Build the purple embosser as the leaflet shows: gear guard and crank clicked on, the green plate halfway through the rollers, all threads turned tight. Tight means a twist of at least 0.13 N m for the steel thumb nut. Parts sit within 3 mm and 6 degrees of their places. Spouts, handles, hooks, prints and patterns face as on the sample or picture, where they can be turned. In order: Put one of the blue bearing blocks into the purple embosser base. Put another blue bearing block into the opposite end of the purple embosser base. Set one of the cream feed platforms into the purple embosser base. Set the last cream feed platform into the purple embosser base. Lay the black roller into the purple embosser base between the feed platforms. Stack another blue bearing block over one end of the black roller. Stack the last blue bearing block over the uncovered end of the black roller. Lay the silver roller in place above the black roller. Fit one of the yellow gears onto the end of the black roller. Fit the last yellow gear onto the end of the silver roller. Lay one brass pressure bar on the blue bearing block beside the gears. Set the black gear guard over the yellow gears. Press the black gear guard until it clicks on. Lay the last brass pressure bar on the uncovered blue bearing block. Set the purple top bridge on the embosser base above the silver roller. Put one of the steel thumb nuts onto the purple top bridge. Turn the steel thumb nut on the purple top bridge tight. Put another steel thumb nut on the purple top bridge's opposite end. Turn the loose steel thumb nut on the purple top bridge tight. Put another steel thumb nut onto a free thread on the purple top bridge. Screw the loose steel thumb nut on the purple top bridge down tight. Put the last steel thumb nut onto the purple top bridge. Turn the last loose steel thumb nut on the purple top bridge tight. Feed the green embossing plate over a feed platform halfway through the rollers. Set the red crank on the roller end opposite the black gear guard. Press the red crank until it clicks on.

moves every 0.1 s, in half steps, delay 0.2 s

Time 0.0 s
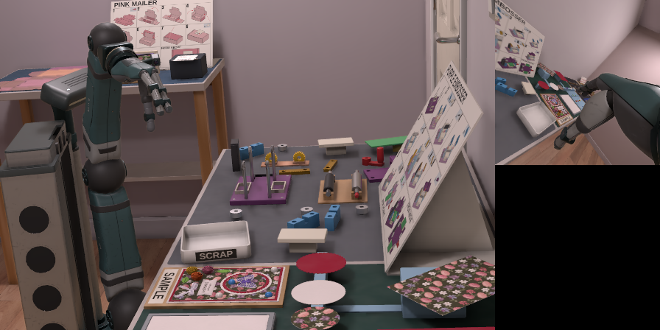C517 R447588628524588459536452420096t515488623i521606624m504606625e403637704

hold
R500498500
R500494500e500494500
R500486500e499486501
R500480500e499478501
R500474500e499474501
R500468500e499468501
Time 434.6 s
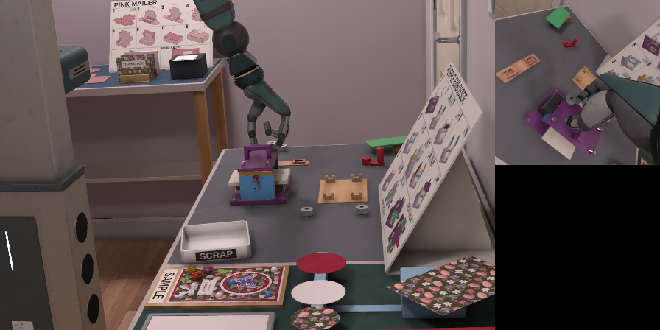C517 R495618674473596502596527491017t515524624i515571625m506543574e442480675

R487500529500494500500i500498500
R498502534499492501500
R512502534499492501500
R522502526500494500500i500504501
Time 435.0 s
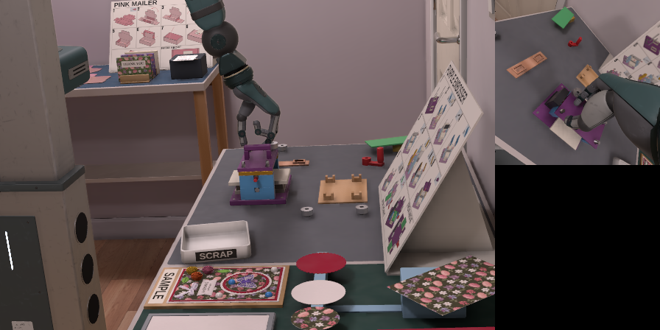C517 R491618677473596502596527493015t515524624i515566625m506543574e441479677

R527502518500496500500i500506501
R530500506i500507501
R531500494500502500500i499508501
R524500481500504500500i499506501
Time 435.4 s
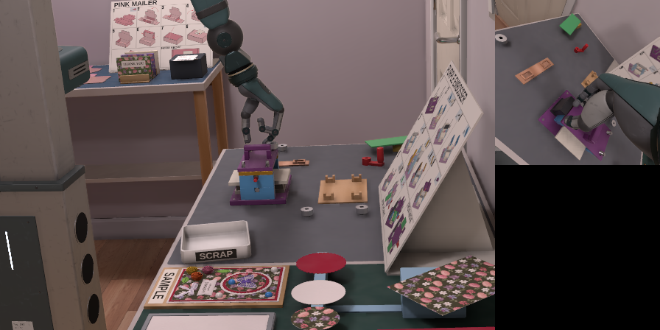C517 R494618682472596501596528497014t515524624i516564624m506543574e442480680

R515500473500506500500
R503500467500508500500
R491500469500508500500i499499500
R481500474i499498500
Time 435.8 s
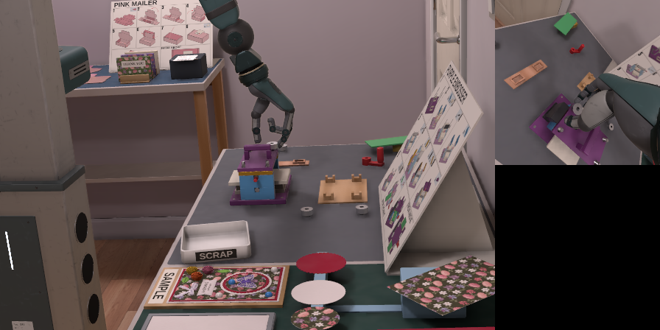C517 R499618679472596501596528495018t515525624i515573626m506543574e444482678

R474500484500504500500i499497500
R473500496500502500500i500496500
R473500508500498500500
R478500518500496500500i501497499
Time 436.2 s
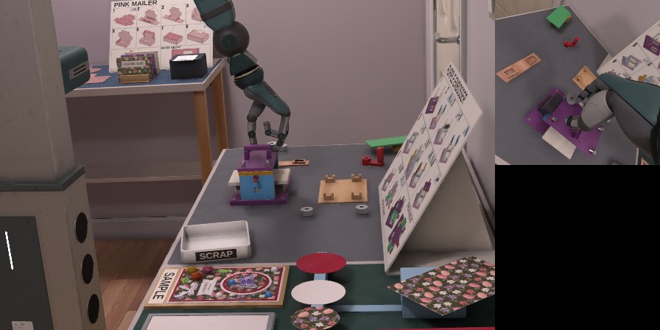C517 R496618674472596503596528491018t515524624i514573626m506543574e443481675

R485500527500494500500
R498500534500492500500i501498499
R512500534500492500500
R515502525500494500500
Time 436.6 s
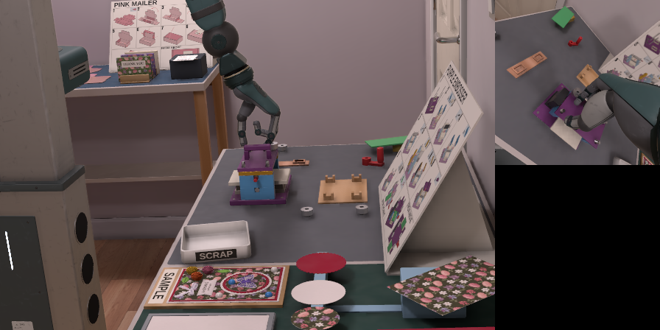C517 R491618677473596502596528493016t515524624i515568625m506543574e441479677

R509502514i500504501
Ri500505501
Ri500505501
Ri499505501
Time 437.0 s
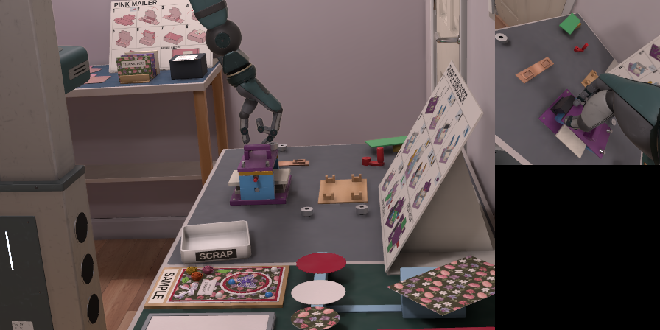C517 R493618682473596501596527497015t515524624i516566624m506543574e442480680

hold
Ri499505501
R504500498
R516500501500498500500
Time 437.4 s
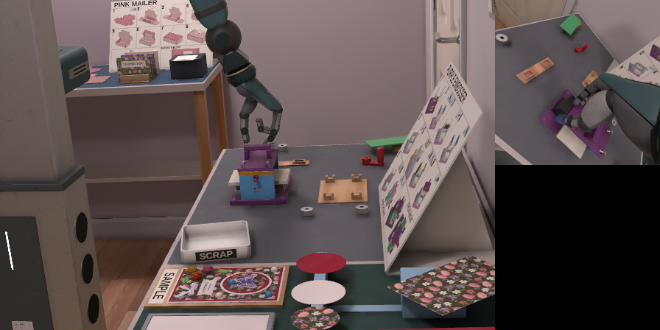C517 R493618682473596501596527497016t515525624i516568625m506543574e442480680

R526500502i499504500
R530500495500502500500
R525500485500504500500i499502500
R518500475500506500500
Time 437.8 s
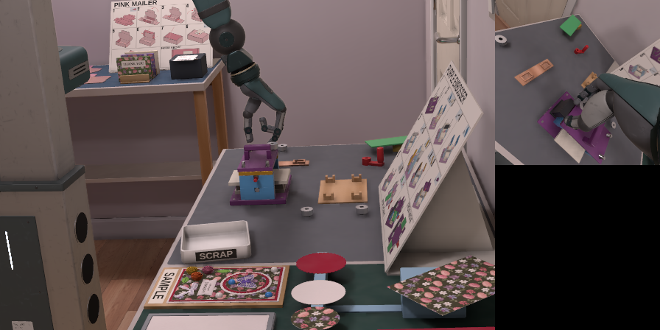C517 R496618682473596500596527498017t515525624i516571626m506543574e442480680

R508500469500506500500i499499500
R495500470500506500500i499498500
R484500474500506500500i499497500
R475500482500506500500i500496499
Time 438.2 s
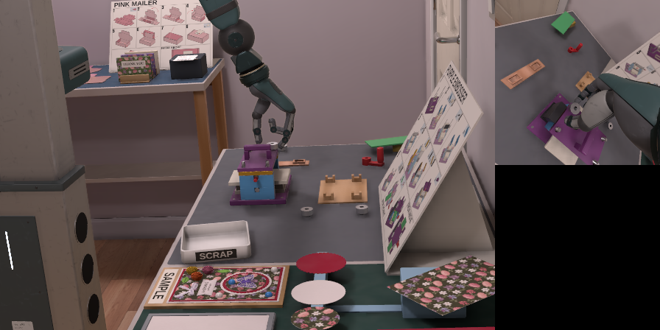C517 R500618678473596502596527494018t515525624i515573626m506543574e444482678

R473500491
R473500502500500500500i501496499
R475500515500496500500
R482500525500494500500i501497500
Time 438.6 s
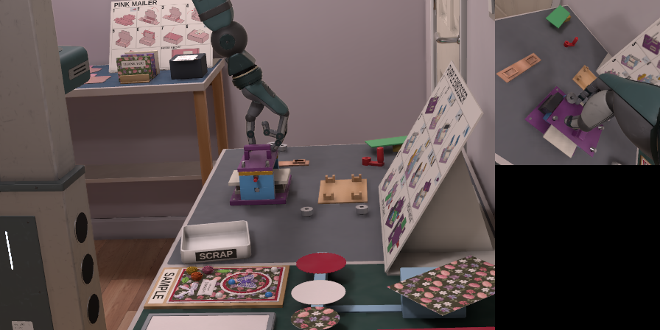C517 R495618674473596503596527490017t515524624i514571625m506543574e442480675

R492500531500492500500
R507500534500492500500
R516502529500492500500i500502501
R525502521i500503501
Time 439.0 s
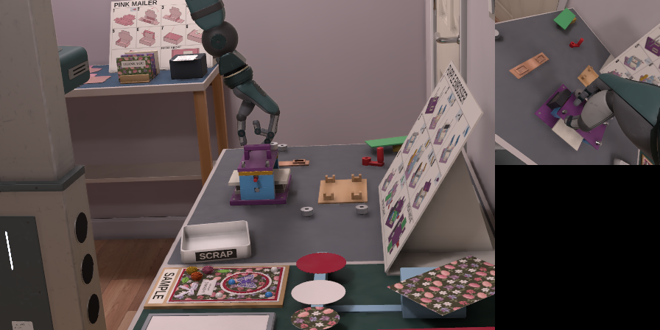C517 R491618678473596502596527494015t515524624i515566625m506543574e441479678

R527500509i499504501
R528500496i499505501
R525500485500502500500i499505500
R518500475500506500500
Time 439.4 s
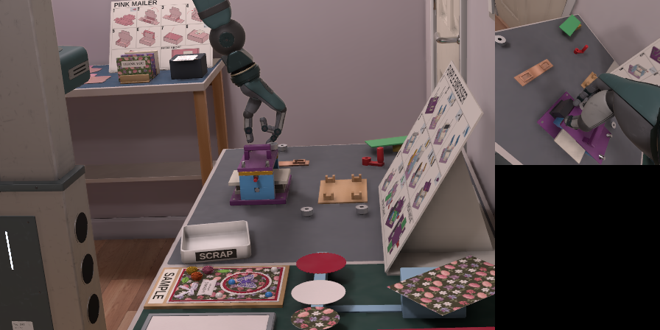C517 R496618682473596501596527497015t515525624i516567625m506543574e443481680

R506500467500508500500i499503500
R494500469500508500500
R485500472500506500500i499499500
R477500481500504500500i500497499
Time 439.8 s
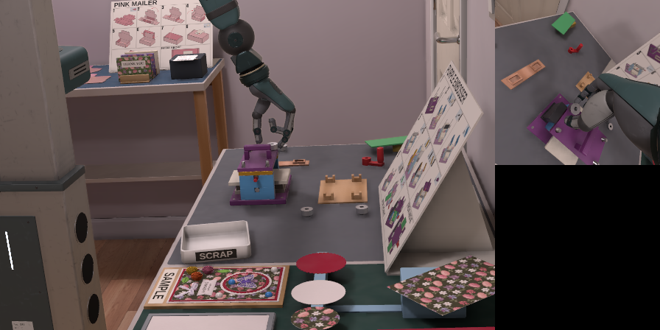C517 R500618678473596502596527494018t515525624i515572626m506543574e444482678

R473500491
R470500502i500497499
R475500515500498500500i500497500
R482500525499494501500
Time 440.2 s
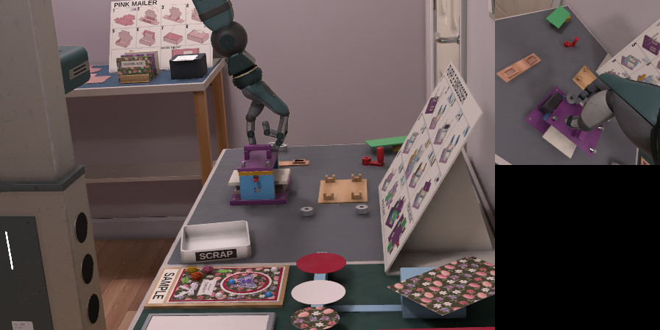C517 R495618674473596503596527491018t515525624i515572625m506543574e442480676

R492500531499492501500i501497500
R507500534500492500500
R518502531500494500500i500502501
R525502521500496500500
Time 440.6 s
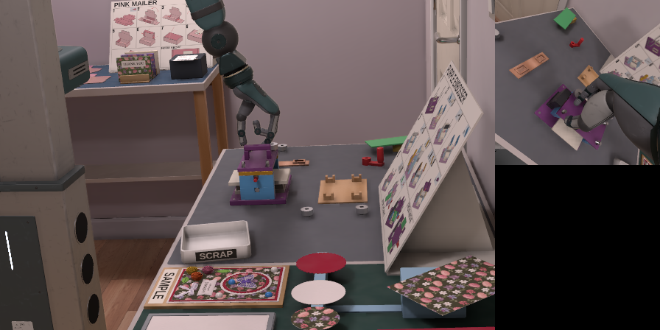C517 R491618678473596502596527494015t515524624i515567625m506543574e441479678

R529502511i500505501
R528500496i500506501
R525500488500502500500i499506501
R515500490
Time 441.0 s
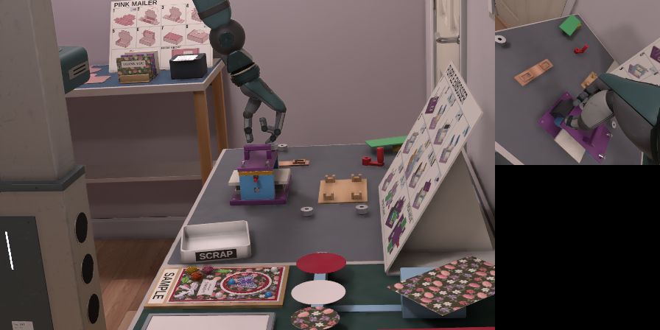C517 R496618682473596501596527497015t515525624i516567625m506543574e443481680

hold
R499500499
hold
Ri500499499
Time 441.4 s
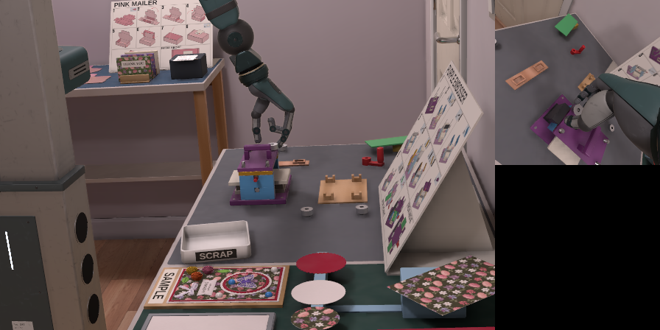C517 R499618681473596501596527496017t515525624i515571626m506543574e444482679

hold
R501500490500502500500i500498499
R502500477500504500500
R502500477i500497499
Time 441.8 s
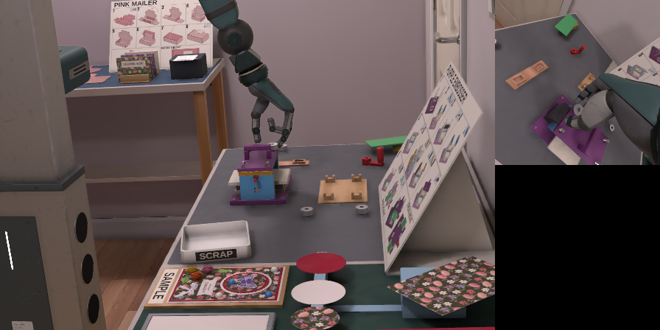C517 R499618680473596501596527496018t515525624i515572625m506543574e444482679

R500500489497498497500
R499500499496490493500i500496499
R499502501491482489500
R500502503490478485500i500496500
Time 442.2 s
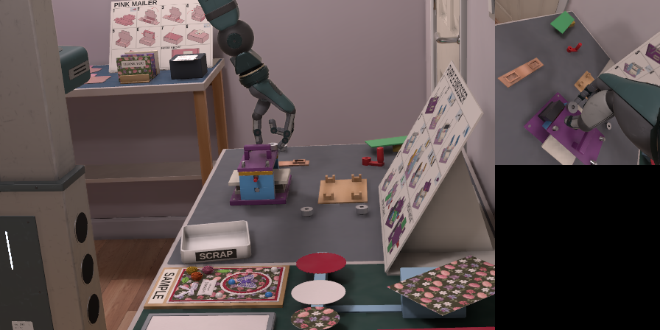C517 R500618678475597499597525497017t515525624i515571625m506543574e443482678

R500502503488476483500
R499504504487474485500
R499504504487476485500
R500504506485476483500
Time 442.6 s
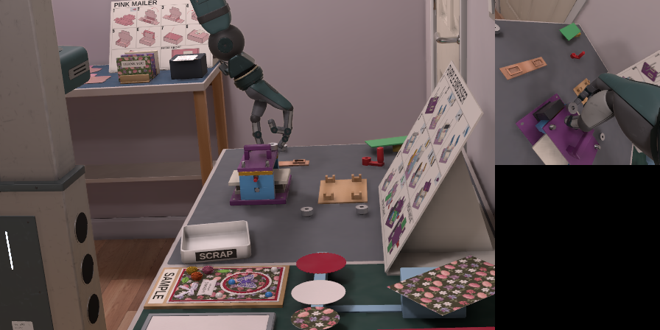C517 R500619677488598487598514513016t515525624i515569625m506543574e443482679

R500504506485476483500
R499504504485478483500i499500500
R500504503485480486500i500501500
R500504503488484489500
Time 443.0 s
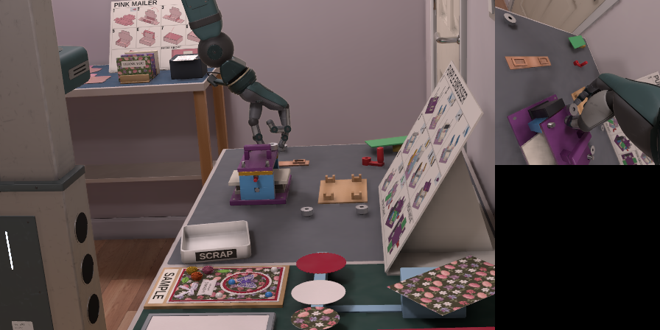C517 R501619678501597477596506528016t515525624i515568625m506543574e444482679

R500502503493490493500t500501500i500499500
R499500501496494496500t500505500i500496500
hold
Rt500505500i500496500
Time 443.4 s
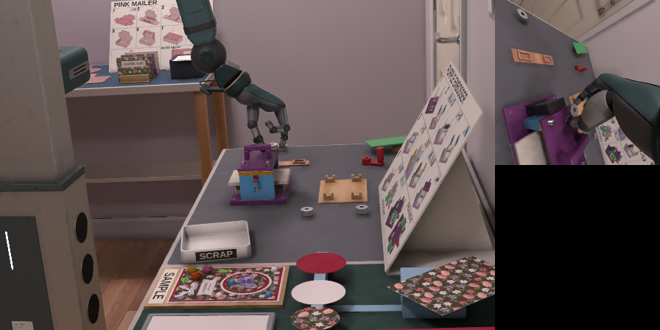C517 R501620678511595470593501538014t515526624i515567625m506543574e445484680

Rt500500499i500496500
Rt500499500i500496500
Rt501507498i501494498
Rt502519495i503485495m500500497
R500500500t503527491i504479491
Rt502521494i503483494m500500497
Ri502483494m500500497
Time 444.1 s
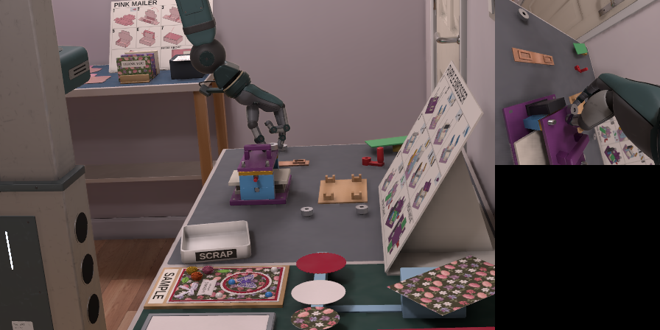C517 R501620678511595470593501538009t515529624i516563625m506543574e445484680

R501500499504506501500t502521493i502482493m500500497
R503500497511516503500t502523492i502481493m500500497
R503500497520526505500t503523492m500500497
R504500496524532506500t504524491i503479492m500500497
